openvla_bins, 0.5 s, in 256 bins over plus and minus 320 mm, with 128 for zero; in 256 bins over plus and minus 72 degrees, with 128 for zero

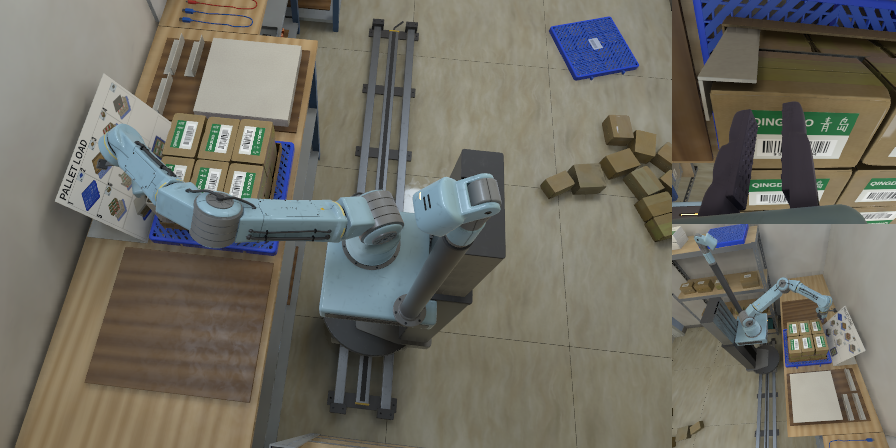R -510 -124 1308, -5 31 95, -21 -93 30, 19. Base. Camera 1391, 0 -39 -92

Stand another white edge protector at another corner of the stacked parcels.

121 88 145 133 101 75 67 128 128 128
